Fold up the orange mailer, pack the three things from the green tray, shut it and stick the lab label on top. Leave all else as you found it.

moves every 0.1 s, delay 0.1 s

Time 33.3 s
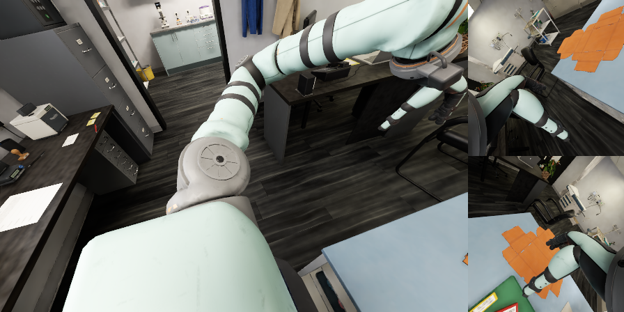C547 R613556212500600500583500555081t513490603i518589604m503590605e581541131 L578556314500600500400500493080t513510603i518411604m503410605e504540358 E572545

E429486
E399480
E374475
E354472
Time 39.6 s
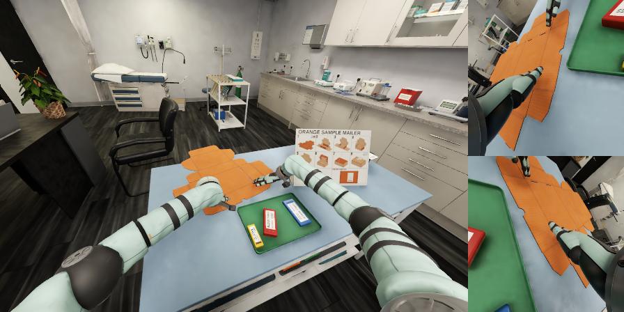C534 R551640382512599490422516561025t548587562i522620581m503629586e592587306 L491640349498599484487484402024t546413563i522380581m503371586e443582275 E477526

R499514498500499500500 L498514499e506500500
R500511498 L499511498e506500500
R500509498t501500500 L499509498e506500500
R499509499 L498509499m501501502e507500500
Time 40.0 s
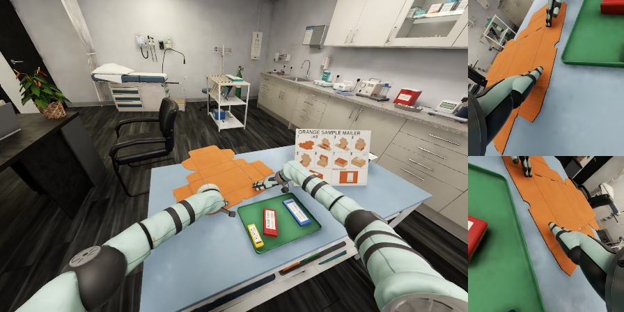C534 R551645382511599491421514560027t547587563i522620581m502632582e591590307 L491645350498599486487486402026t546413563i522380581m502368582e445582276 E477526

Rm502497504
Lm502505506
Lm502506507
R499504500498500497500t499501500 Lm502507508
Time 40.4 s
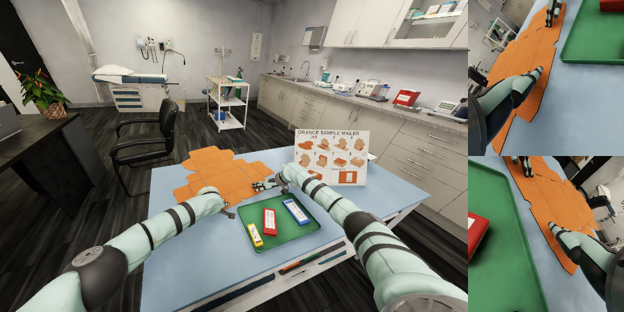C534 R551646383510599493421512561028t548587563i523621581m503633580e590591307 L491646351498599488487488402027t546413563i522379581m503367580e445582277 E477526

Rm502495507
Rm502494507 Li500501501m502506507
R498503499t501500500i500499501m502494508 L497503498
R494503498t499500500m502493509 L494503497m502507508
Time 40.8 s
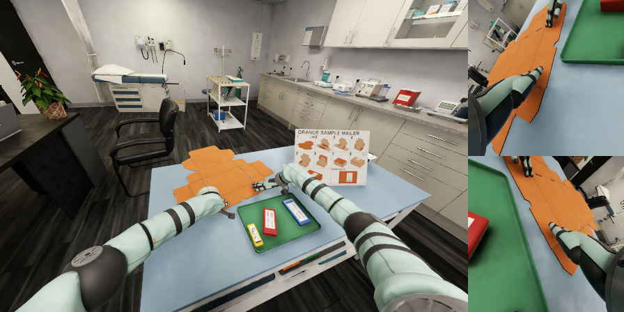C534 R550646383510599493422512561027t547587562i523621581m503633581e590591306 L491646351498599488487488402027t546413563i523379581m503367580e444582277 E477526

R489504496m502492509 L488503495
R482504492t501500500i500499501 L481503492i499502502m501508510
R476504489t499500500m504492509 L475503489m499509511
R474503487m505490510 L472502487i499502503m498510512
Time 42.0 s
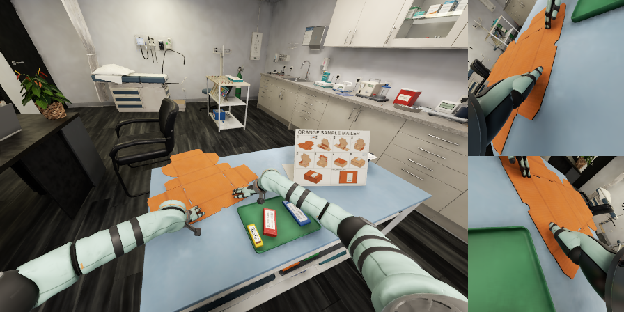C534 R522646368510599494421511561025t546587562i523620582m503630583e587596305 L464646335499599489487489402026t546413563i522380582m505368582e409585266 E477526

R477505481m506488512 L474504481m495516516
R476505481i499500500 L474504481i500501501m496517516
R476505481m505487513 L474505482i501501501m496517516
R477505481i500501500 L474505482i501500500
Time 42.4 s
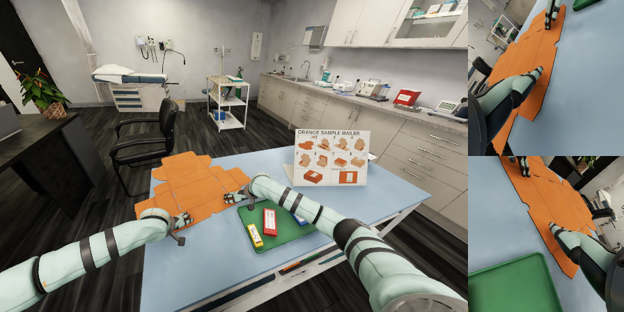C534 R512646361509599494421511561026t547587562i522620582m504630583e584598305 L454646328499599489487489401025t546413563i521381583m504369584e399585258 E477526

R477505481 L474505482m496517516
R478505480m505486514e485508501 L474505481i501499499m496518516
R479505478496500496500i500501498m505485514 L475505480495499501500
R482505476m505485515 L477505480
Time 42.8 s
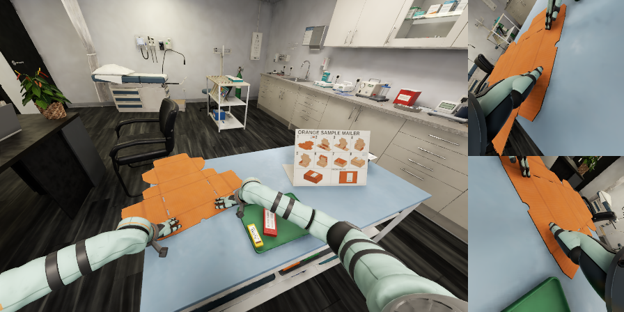C534 R503646353509599494422511561026t547587562i522620582m504631583e580601305 L444646320498599489486489402025t546413563i522380582m504370584e391584250 E477526

R485505474 L479505479495500500500
R488505472496500497500i500501499m504484515 L482506477m496519516
R491505471496501497500 L486506476495500500500
R495506470497501496500m504483515 L490505476494501501500
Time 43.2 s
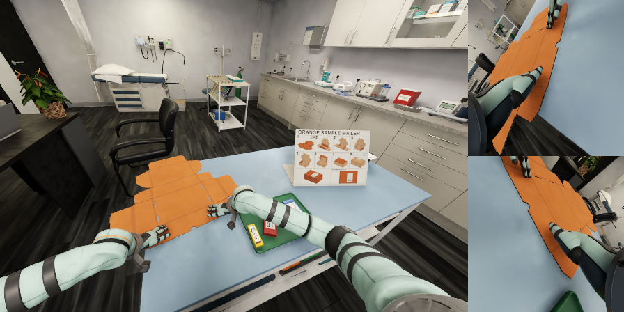C534 R497646342509599493423511563026t547587562i522620582m505630584e579604303 L438646312498599490485490402025t546413563i523380582m503370584e384583242 E477526

R498506470496501496500i500502498 L492505477494501501500
R501505471496501496500m503483515 L493506479495501500500m499519517
R502505474496501496500 L494506481495502500500m500519517
R502506480496501496500 L495506485m500520517
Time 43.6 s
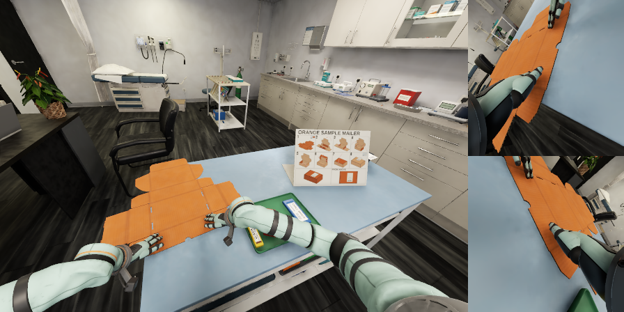C534 R497646331509599493425511565026t547587562i522621581m505630584e581607299 L436646304498599490481489402025t546413563i523380582m501370584e380582236 E477526

R501505486m502482516 L496505490
R501505492496500497500 Lm501520517
Rm501482516 L498506496m501520517
Rm501481516 Lm501521517
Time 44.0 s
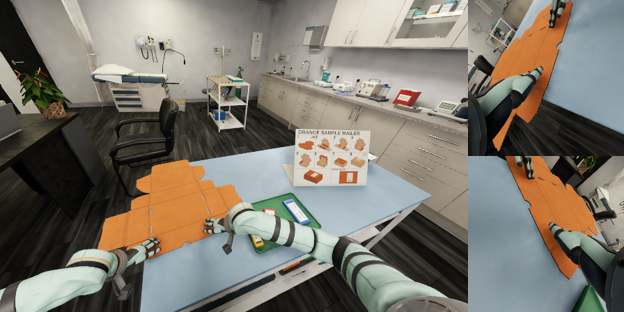C534 R496646328508599493425511565026t547587562i522621581m505630584e582607298 L435646302498599490481489402025t546413563i523380582m502370585e379581234 E477526

hold
R502503498m501481517 L499503497m501521517
R502496498m501481517 L499495497
R502487498 L499486497m501520516e498485507
R501479500 L499476499497498500500m501518513e496481506
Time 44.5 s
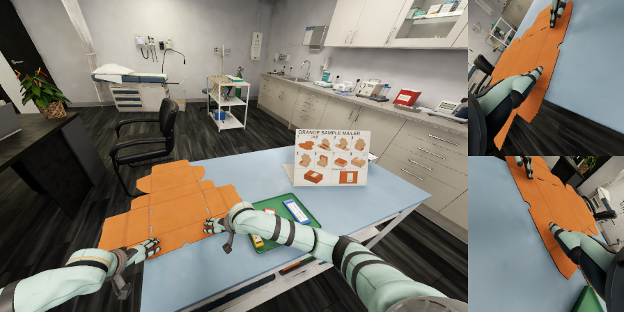C534 R497644328509599492425512565023t547587562i522621581m505624591e582606299 L435643302498599488481488402021t546413563i523380582m503378592e379578235 E477526

R498472506499500498500m500487509 L500467502502494500500m501513508
R494468516501500500500m499506495 L502460507509488499500m500492495
R490468523501500502500m499513490 L502457511514483498500m500484489
R488469527502500503500m499515488 L502457512516481497500m500483488
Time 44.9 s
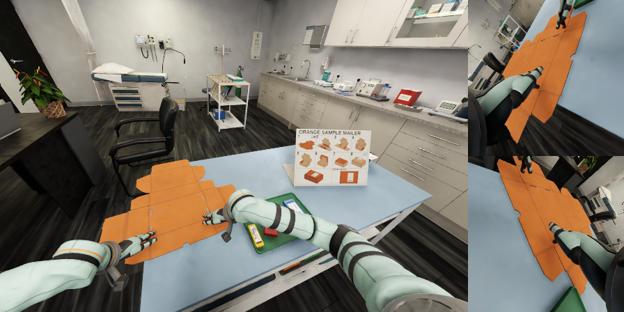C534 R495632332510599492425513565018t547587562i522621581m505614599e579599306 L436629304500600497494497400016t546413563i523380582m504388600e377573234 E477526

R488468529503500503500m499509492 L503458512516482497500m500490492
R488468529503500503500t500501500m499506494 L503464511514484498500m500494493
R488469529503500503500m499504496e483488513 L503473508510488499500
R488469529503500504500 L502485504506494499500m500497496
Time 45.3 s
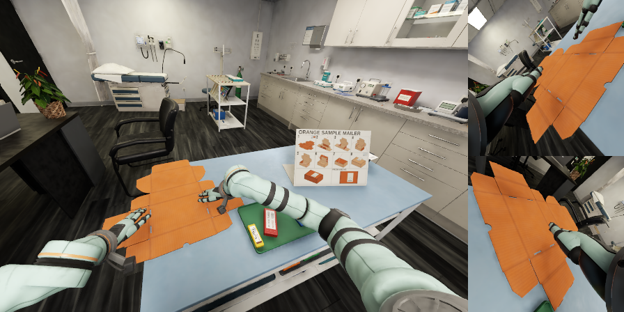C534 R489618346505600495425507565024t547587562i522621581m504627588e572593313 L437612310502598519520518404023t546413563i523380582m504373589e379573237 E477526

R489470527503501504500 L501495500502498500500m500497497
R490474522503501503500
R493480517503500502500 Lm500498497
R497489508 Lm500498497
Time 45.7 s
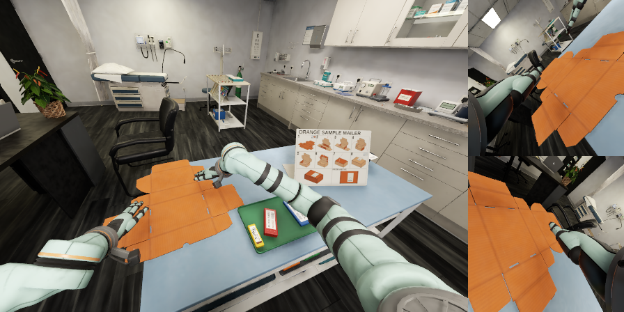C534 R485606357501600499425501566025t547588562i522621581m503629586e566587317 L437610310502598522524521405024t546412563i523380582m504371586e379573237 E477526

R499496501 Lm500499499
Lm499500500
Lm500501501
hold
hold
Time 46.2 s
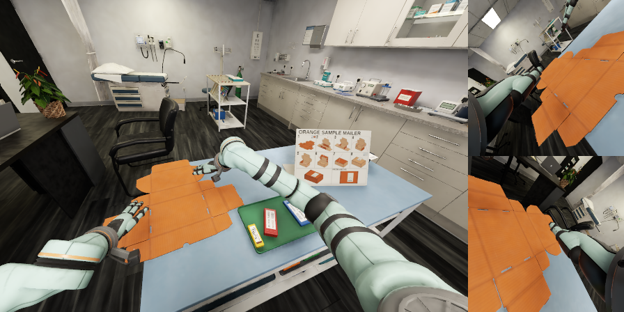C534 R484605359500600500425500566025t547588562i522621581m503629586e566586317 L437610310502598522524521405024t546412563i523380582m504371586e379573237 E477526

L500500500
hold
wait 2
Lt505503501i499502502m500502503
Lt518521513i496509510m499524516
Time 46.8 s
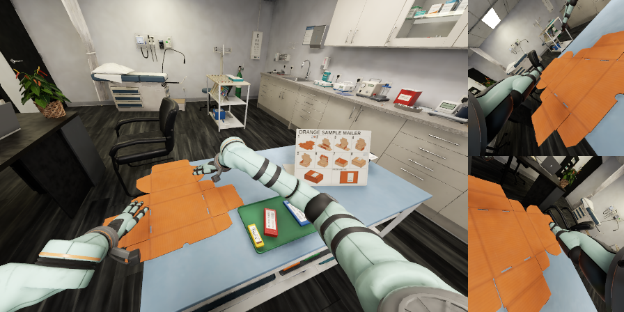C534 R484605358500600500425500566025t547588562i522621581m503629586e566587317 L437610310502598522524521405024t546413563i523380582m504371586e379573237 E477526

Lt517546528i493519516m499568515
Lt495569539i492527519m501587483
Lt457579531i494523513m502565462
Lt454559517i496513506m502529464
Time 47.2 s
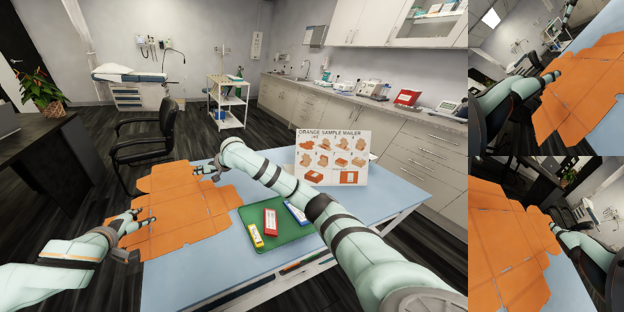C534 R484605358500600500425500566025t547588562i522621581m503629586e566587317 L437610310502598522524521405023t560462595i515403600m504450592e379573237 E477526

Li499505502
Lt486516497m500502494
Lt491506498m500501496
Rt505497502i500498502m500499501 Lt494503499
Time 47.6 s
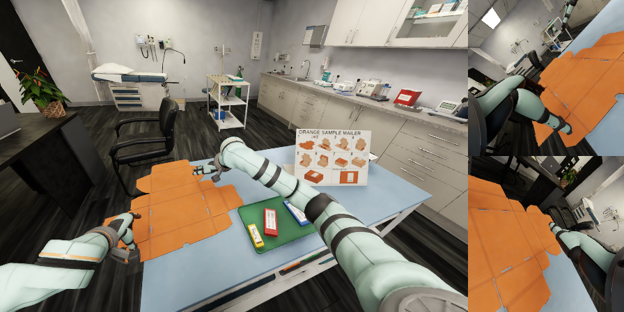C534 R484605358500600500425500566025t547588562i522621581m503629586e566587317 L437610310502598522524521405058t518509604i513411604m505463565e379573237 E477526

Rt518479513i498490510m500493507
Rt516454529i497482516m500483513
Rt494432538i496477516m500471516
Rt457421532i497478513m500471513
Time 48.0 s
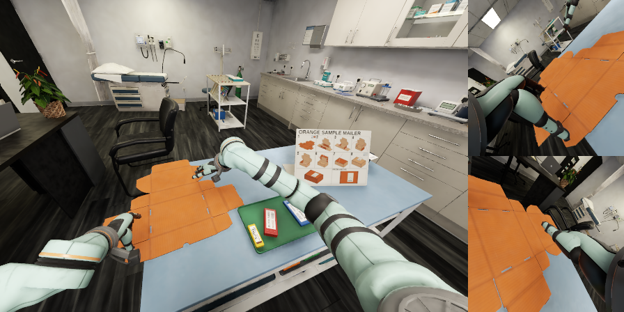C534 R484605358500600500425500566038t564562580i520607595m503618596e566587317 L437610310502598522524521405060t513511603i513411604m505464563e379573237 E477526

Rt452441517i498486507
Rt466465503m500488502
Rt486484497
Rt492498499i500499500m500495499 Lt500499500i500501500
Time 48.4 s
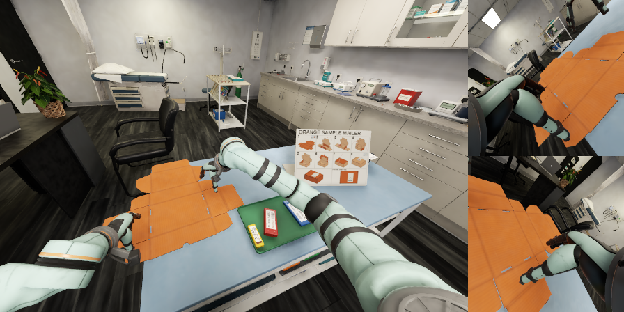C534 R484605358500600500425500566081t519494605i517589604m503592605e566587317 L437610310502598522524521405060t513510603i513411604m505464563e379573237 E477526

R493501499500499500500t495507500i500494501m500492500 L506503501501500500500t500494501i500506501
R484505498500497500500t496514501i500488501m500488500 L513509503503500500500t500491499i500511496
R472509497500494500500t499513500i500486501m500487500 L522516505505500501500t500488494i500514489e515520514
R461512497500492500500t500511500i500488500m500488500 L530523508506500502500t500487488i500513487
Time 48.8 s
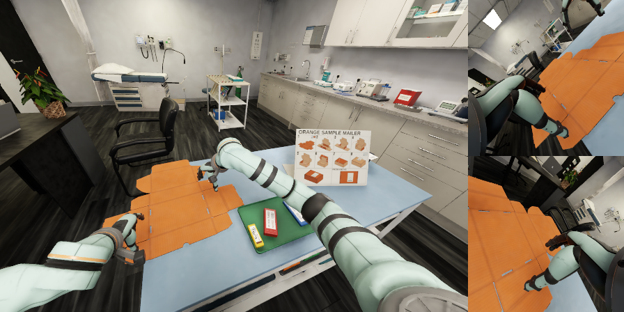C534 R479607358500600500422501563067t513501605i517580605m503581605e559587318 L441614312501597525524524406048t513503604i513421603m505464563e383578241 E477526

R456515497501492500500t500506500i500494500m500492500 L532526509506500502500t500489488i500510490
R455516497501492501500t500512499i500492500m500494500 L531527508507500502500t500491492i500503496
R457519499501492501500t500503500i500498500m500498500 L524526506t500496496i500503499
R460523502501492501500t500505500i500496500m500498500 L513525503503501500500t500497498e512514503
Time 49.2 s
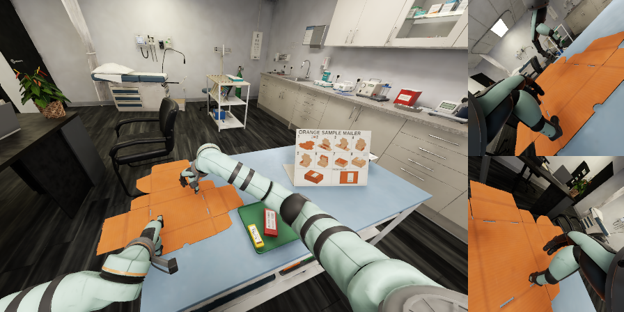C534 R459615358501600499415501553045t513512605i517570605m504571605e542588316 L454626316498594533523532408029t513490592i513432592m505464563e394592246 E477526

R462526505501492501500t500497500i500499500m500497500 L505524501t500498499i500505499e506507500
R464528507501493501500t500498500 L501524501501500500500t500501500i500501500e504507499
R472530505501495501500 L500520501t499500500
R482532503501497500500 L500514500t500499500
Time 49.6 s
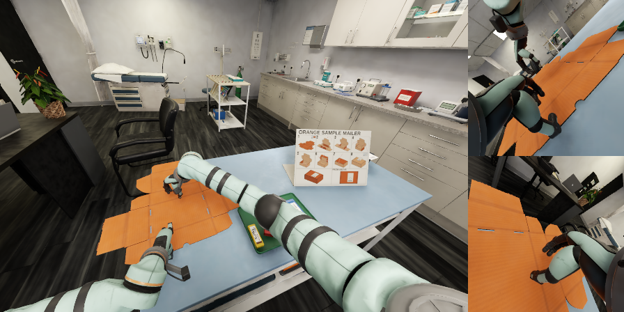C534 R443627360500600499410501543044t513512605i517568605m504568605e525585312 L456637317498594535523534409026t513488591i513435591m505464563e396595246 E477526

R492529501 L500507500
R499525500501499501500
R502520499 L501499499
R502513499
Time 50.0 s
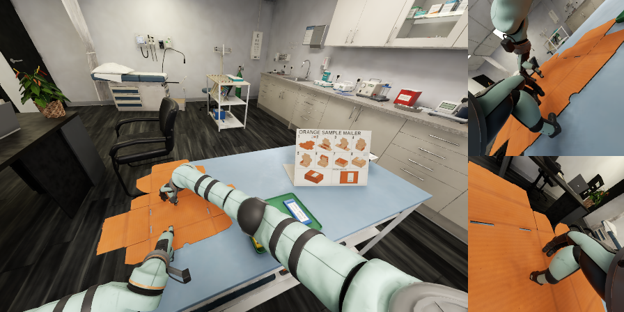C534 R440640361500600499409500541044t513511605i517568605m504568605e518585308 L456640318499594535523534409025t513487591i513434592m505464563e397596245 E477526

R501508498
R502509498
R502510499i501501500
hold
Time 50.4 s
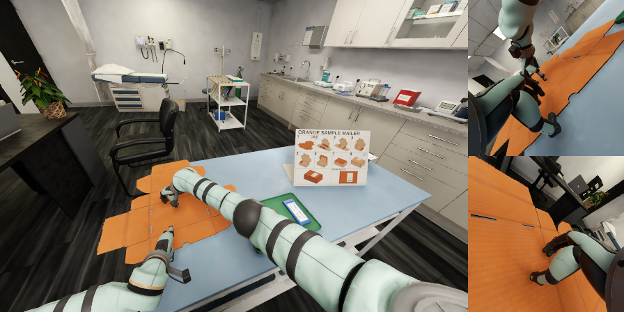C534 R439642363500600500409500541044t512511604i517567605m503567605e514584309 L455640318498594535523535409025t513487591i513434592m505464563e396596247 E477526

hold
hold
Ri502502501m500502501
R503510498t500502501 L500499502
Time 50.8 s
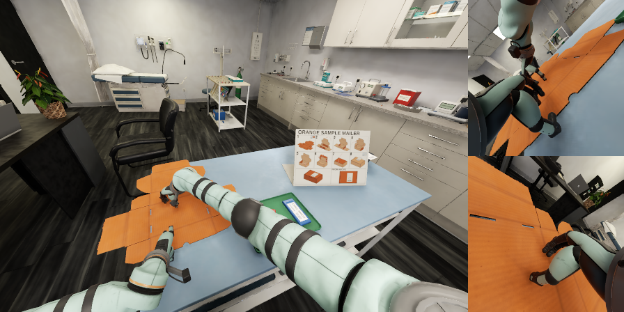C534 R438642363500600500409500541044t513510604i517567605m504567605e514584308 L455640319499594535523534409025t513487591i513434592m505464563e396596247 E477526

hold
Rm499502501
Ri501502500 L499499501
hold
Ri501502500
Rt500502500 L500502501
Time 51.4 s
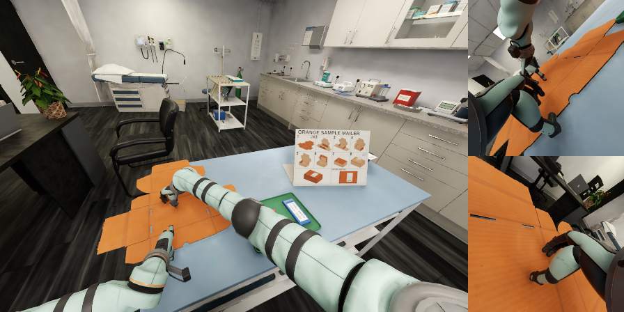C534 R439642363500600500409500541044t512511605i518567605m503567605e514584309 L455640319499594535523534409025t513487591i513434592m505464563e396596247 E477526

Rm500502501 L499506502
L498508503
L499509503
L498506504
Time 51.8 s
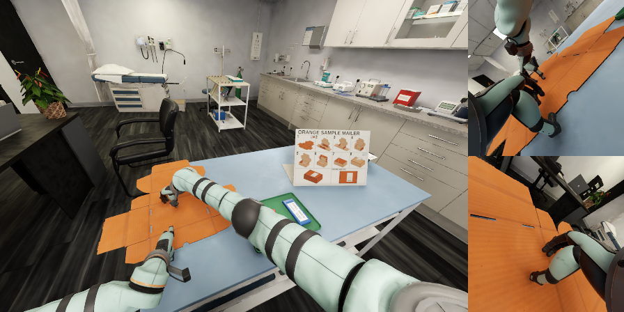C534 R439642363500600500409500541044t513511605i518567605m503567605e514584309 L455643320499594535523534409025t513487591i513434592m505464563e397597247 E477526

Ri500502500 L497502506
Rm500502501 L496501508e500495504
Rt501502500 L496501509e500494505
L495501509
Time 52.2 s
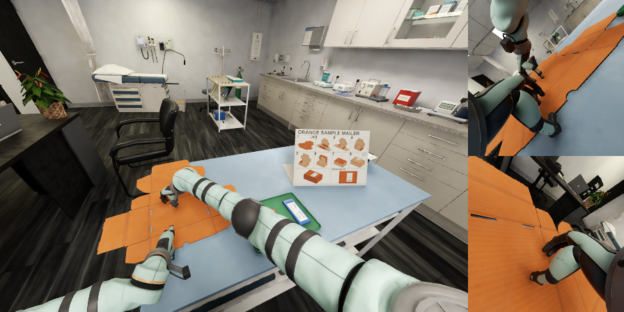C534 R439642363500600500409500541044t512511605i518568605m503568605e514584309 L454644322499594534523534409026t514488591i513434592m505464563e397596248 E477526

Rt501501500 L495502511
L495502511
Rt502499500i500499500 Lt498497499
Lt497496499
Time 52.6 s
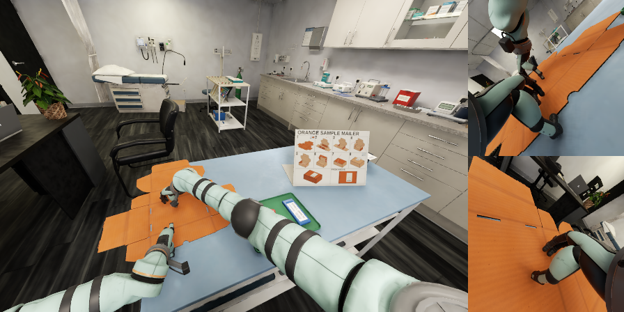C534 R438642363500600501409499541044t511513604i518570605m503569605e514584309 L453644324499594534523533409028t515490591i513434592m505464563e396595249 E477526

Rt503498500i500498500m501499501 Lt497495499
hold
Rt503497501 L497501505504500501500t497494499
Rt504497501i500497500m501499501 L497498504508500502500
Rm501499501 L498496503510500503500t497493499
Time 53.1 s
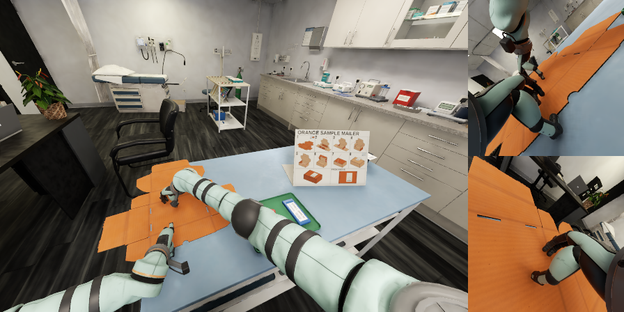C534 R438642363499600501409499541044t512513604i518569605m503569605e514584309 L453644324499593537522537410028t515490591i513434592m505464563e397596248 E477526

Ri499497500m501498501 L498495503511499503500t497493498
Rt504496501 L497494504511499503500t497492497
L497494504510500503500
L498494504510500503500t498492497e500502498
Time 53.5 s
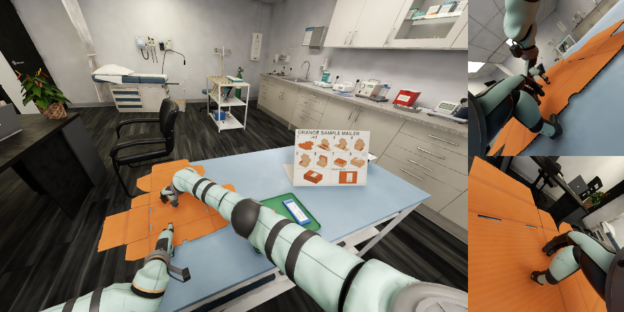C534 R438642363499600501409499540043t512512604i517567605m504568605e514584309 L453641324495586550521550416025t513487590i513434592m505464563e397599245 E477526

Rt504496501 L499494501510500503500t500500501e500502498
L500493500510500503500t501504502
L500493500509500502500
L499493501509500502500
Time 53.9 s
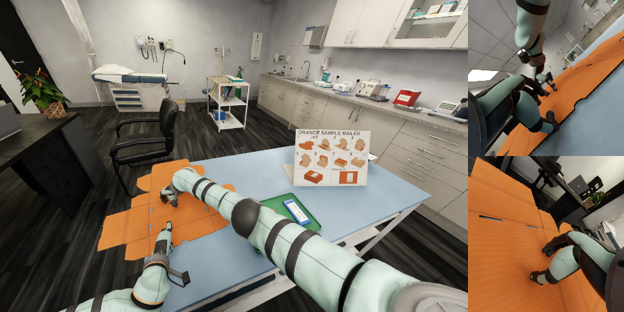C534 R438642363500600500409500540042t513512605i517566605m504567605e514584308 L452639325491578562519563425023t512485590i513434592m505464563e398601244 E477526

Ri500501500 L499493503509500502500
L499494504
L498496505
Rt504496500i501501500 L497496507496500499500
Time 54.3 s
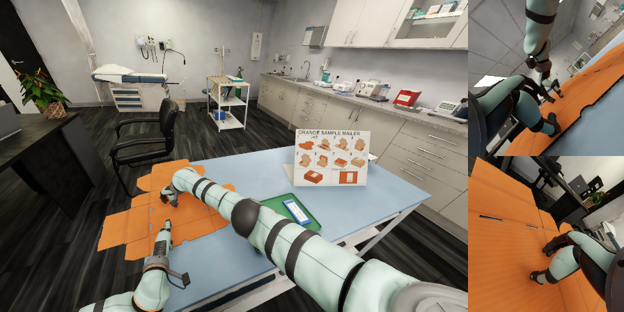C534 R438642363500600500409500540042t513512605i517566605m504567605e514584308 L452636326490571570518570431024t513486591i513434592m505464563e398601243 E477526

Rm500500501 L497495509491500498500
Rt504495500i501502500 L498495508489500498500e495485510
L498495506489500497500
L499496504492500498500
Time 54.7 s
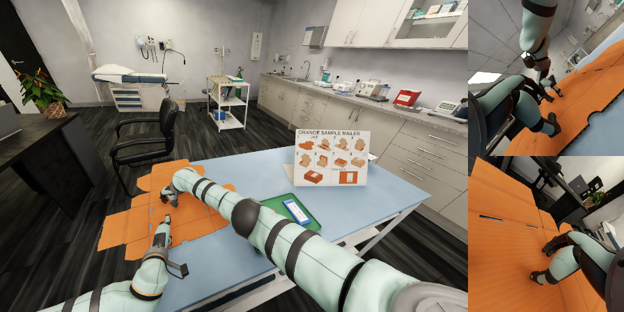C534 R438642363500600501409499540043t513511604i518567605m504567605e514584308 L450635329492580560519560423025t513486591i513434592m505464563e396596247 E477526

Rt504495501
Rm499501501
hold
hold
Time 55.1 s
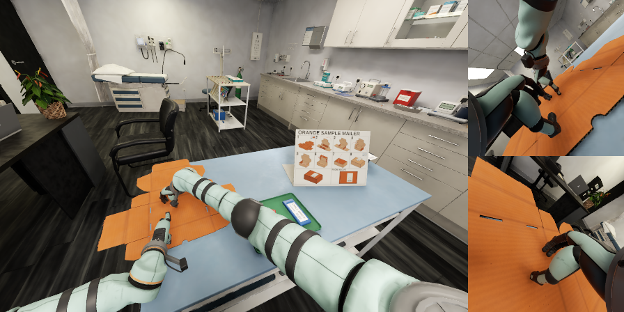C534 R438642363500600500408500540043t512512604i518568605m504567605e514584308 L450634330493583556520556420025t513486591i513434592m505464563e396595248 E477526

Ri499500501
L500500501
Ri499500500 L500501501
hold
Rt505494500
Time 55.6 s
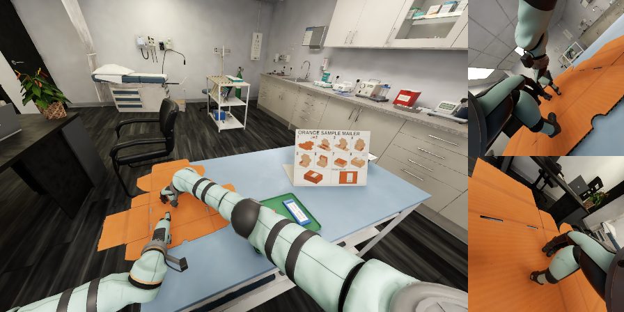C534 R438642363500600500408499540043t512512605i518568606m503567605e514584308 L450634330493583556520556420025t513486591i513434592m505464563e396595248 E477526

L500499500
Rm500502500
L501499498498500499500
Rt505494501i500499500m501502501 L504500492493501498500
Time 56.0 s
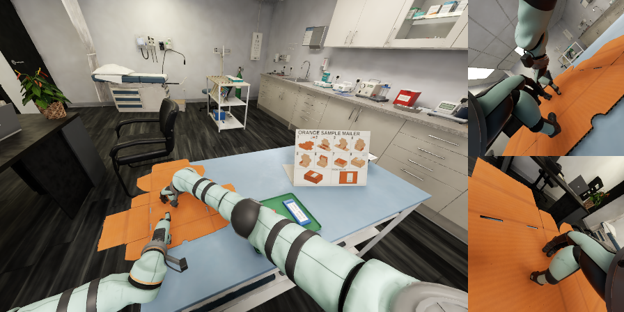C534 R438642363500600500408500540044t512512604i518568605m503567605e514584308 L450634329494583555520555419025t513486591i513434592m505464563e396595247 E477526

Ri500499500 L506500487489501497500
L507499484487500497500e497495502
L507501484487500497500
R504510498500501500500t505493500 L505506489490501498500
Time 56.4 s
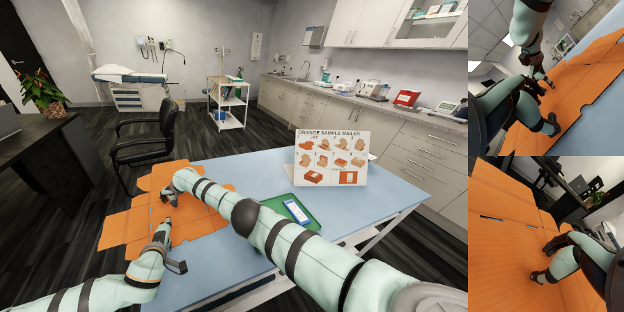C534 R439642363500600500409500540043t512512605i518568605m504568605e514584308 L453635322498592539522539411025t513487591i513434592m505464563e395593247 E477526

L502511495495501499500
Ri500499500 L501513499
Rt505493500 L501512500
R504510497 L500510501
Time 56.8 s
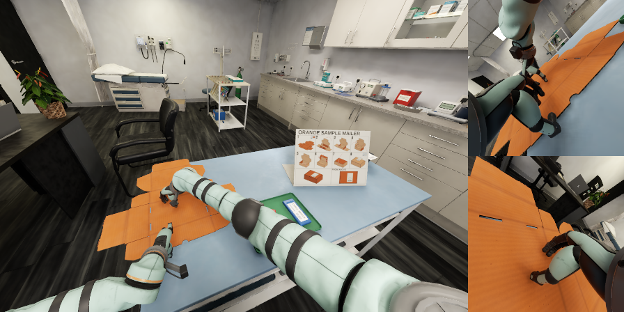C534 R439642363500600501409500541043t513511604i518568605m504567605e515584308 L454640321499594535522535409025t513487591i513434592m505464563e396595246 E477526

L499509502
Rt505493501m499502501 L499509503
L499507504e502499504
Rm499503501 L498503505
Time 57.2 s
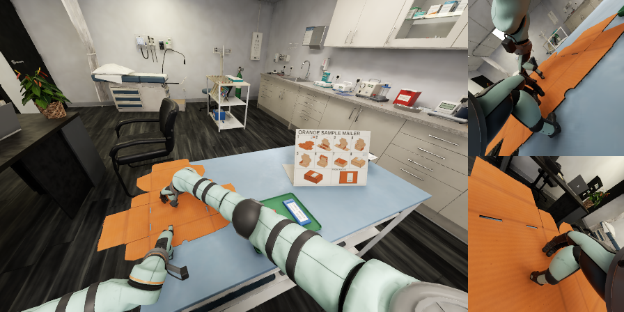C534 R439642363500600501409499541043t512512604i518568605m503568605e515584308 L454644322499594535522535409025t513487591i513434592m505464563e396596247 E477526

Rt506492501 L497502507
L496502509
Rt506490500 L496502508
Rt507490500m500501500 L496502509
